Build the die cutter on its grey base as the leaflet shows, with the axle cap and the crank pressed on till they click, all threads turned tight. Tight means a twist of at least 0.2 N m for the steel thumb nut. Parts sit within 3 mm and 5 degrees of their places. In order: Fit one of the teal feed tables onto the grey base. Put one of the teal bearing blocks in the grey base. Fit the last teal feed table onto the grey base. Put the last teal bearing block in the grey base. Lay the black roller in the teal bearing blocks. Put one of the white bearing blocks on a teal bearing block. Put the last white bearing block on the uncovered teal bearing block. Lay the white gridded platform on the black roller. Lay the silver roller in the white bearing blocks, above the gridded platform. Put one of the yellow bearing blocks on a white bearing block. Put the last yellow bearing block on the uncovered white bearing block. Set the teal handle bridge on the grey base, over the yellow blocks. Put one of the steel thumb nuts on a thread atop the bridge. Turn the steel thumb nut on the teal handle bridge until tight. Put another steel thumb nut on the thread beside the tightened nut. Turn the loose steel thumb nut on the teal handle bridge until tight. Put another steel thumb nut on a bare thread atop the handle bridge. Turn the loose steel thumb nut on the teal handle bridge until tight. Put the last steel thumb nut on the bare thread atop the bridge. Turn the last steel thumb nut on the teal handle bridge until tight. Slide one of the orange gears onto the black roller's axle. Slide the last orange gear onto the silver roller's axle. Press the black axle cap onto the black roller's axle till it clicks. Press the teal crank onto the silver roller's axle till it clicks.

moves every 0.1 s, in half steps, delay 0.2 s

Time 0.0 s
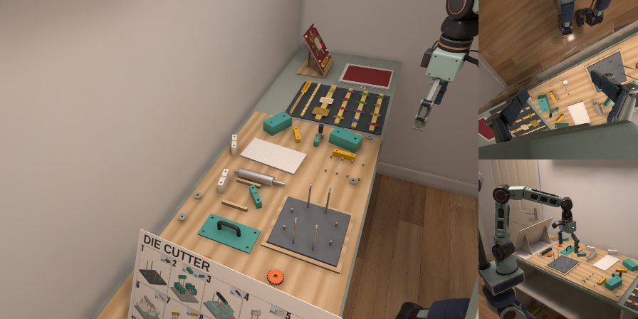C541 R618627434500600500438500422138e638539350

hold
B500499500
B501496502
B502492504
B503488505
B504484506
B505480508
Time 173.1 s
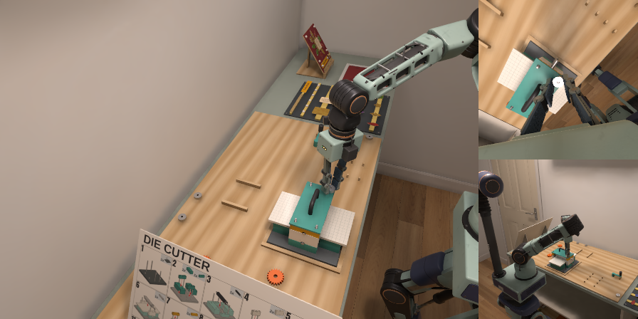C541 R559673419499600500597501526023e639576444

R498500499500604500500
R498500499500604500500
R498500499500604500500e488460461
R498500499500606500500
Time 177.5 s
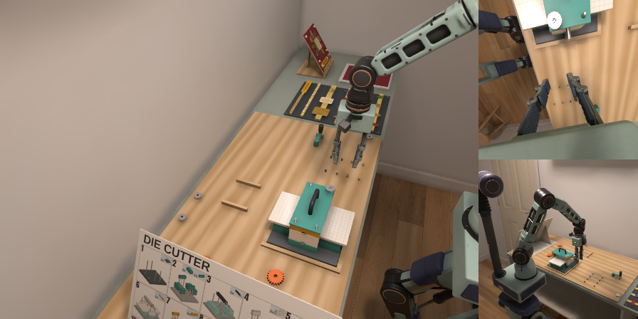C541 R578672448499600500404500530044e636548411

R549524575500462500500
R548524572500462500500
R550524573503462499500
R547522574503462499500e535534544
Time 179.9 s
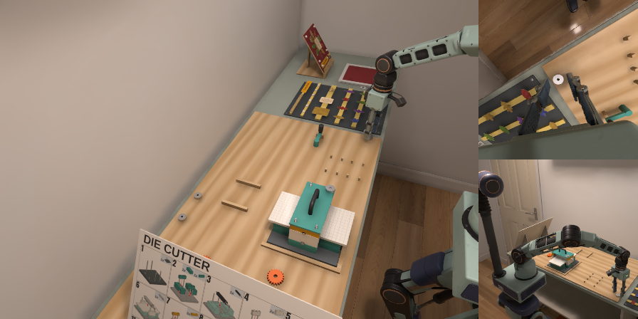C541 R621699513500600501435501424044e662587448

hold
R500500500
R500500500500500500460
R500500500500500500460
R500500500500500500460
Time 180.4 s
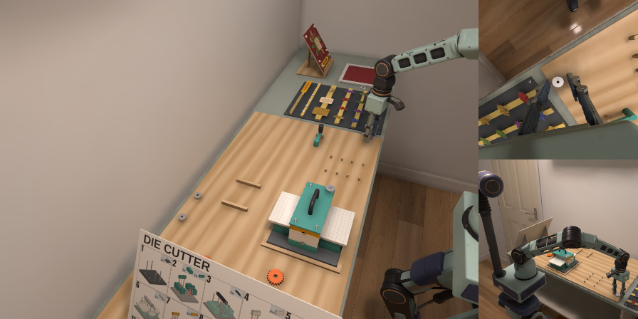C541 R621701513500600501435501424044e662587449

R500500500500500500462
hold
hold
hold
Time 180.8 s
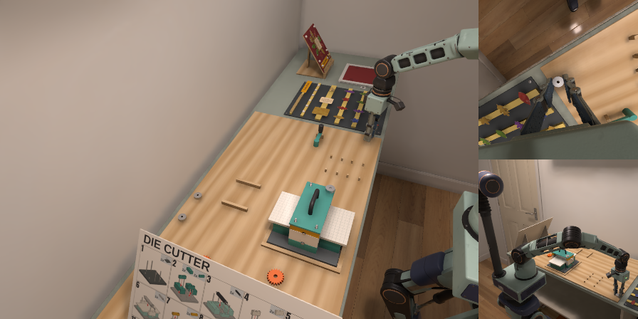C541 R621702513500600501435501424025e662587449

hold
R490482489500490500500
R479464476500478500500
R466458459500470500500e501468482
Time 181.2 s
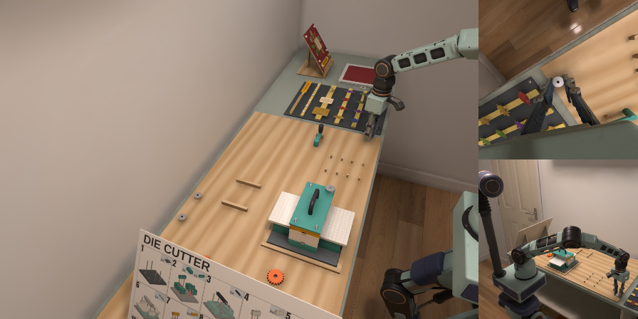C541 R620700513500600501438501422024e662586448

R454464445498464499500e500468481
R449470437498462499500e492468482
R447474436500462500500e491470481
R446476434500464500500e490472482
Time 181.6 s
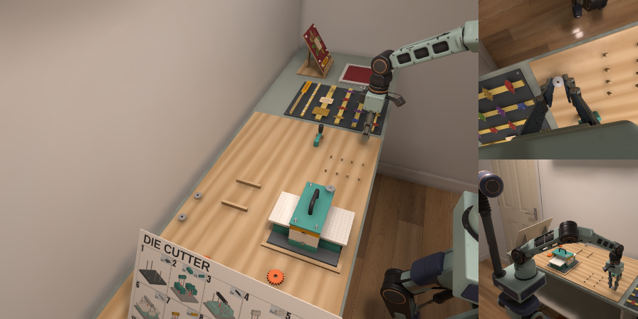C541 R611692502500600501459501409024e661578444

R448478435498464499500
R447478436497462501500
R445476435497462501500
R445476435498464499500
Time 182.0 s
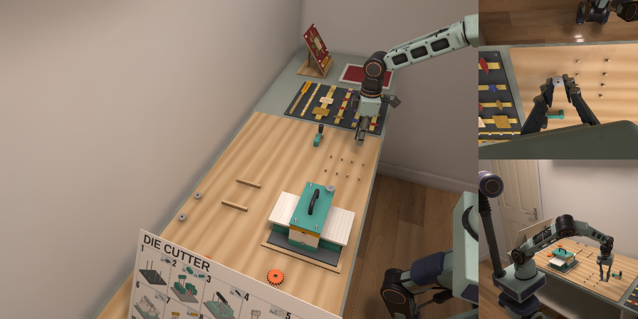C541 R599687488500600501487501401024e658572440

R447476436500464500500e486484489
R447476436499462502500
R448476435497462501500
R445476435498464499500
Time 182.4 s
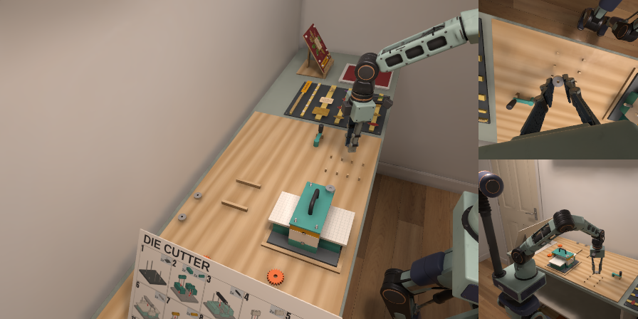C541 R587682473500600501515501401024e655568437

R445478435500464500500
R447476436499462502500e479494497
R449476437497462501500e479500499
R447476436498464499500e475498499
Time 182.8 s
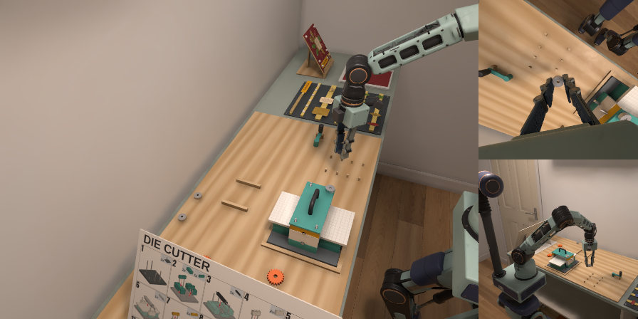C541 R575677459500600501542501409024e649565435

R445476435500464500500e470498499
R445476435500462500500
R447478436500462500500
R447476436499464502500
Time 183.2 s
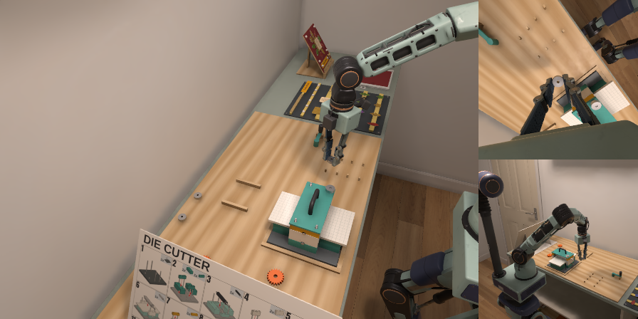C541 R563671445500600501566501425024e642564434

R447476436497464501500
R449476437498464499500e460508504
R451482441500466500500e460510504
R465498456499476502500
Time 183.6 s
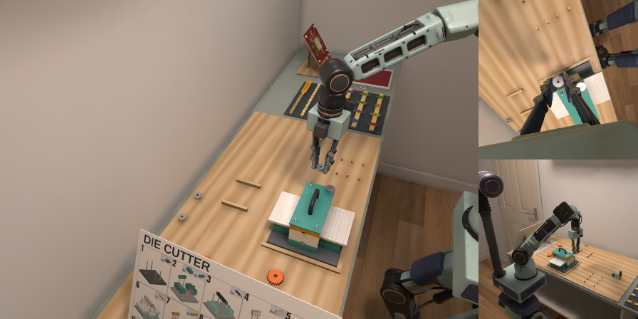C541 R552666431500600501584500446024e634565434

R480514474499486502500
R492520490500494500500
R497516498500498500500
R500508500
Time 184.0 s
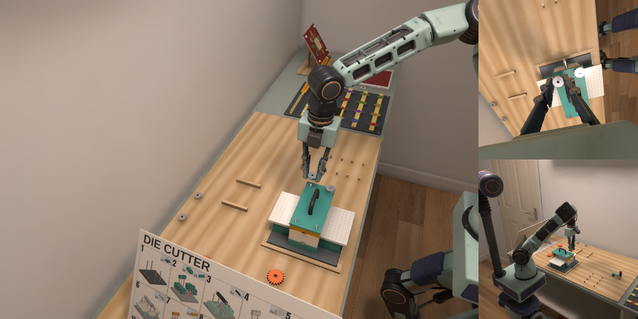C541 R546668425500600501590500457024e628567435

hold
hold
hold
R500502500
